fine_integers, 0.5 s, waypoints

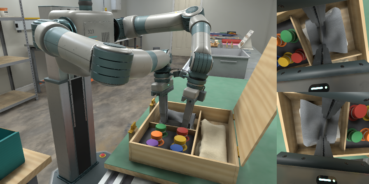R 504 -40 31, 13 -7 -99, 3 -100 7, 2. L 597 -39 30, -12 -7 -99, -3 100 -7, 3. Base. Camera 820 -776 447, -49 80 -35, 85 52 1
50403,-4033,3076,30655,534,1932,225,59658,-3894,3012,412,-30190,1055,329,0,0,0

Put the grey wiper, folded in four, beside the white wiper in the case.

50420,-4458,2919,30668,524,1929,2125,59718,-4356,2913,392,-30183,1338,2029,-2,20,0
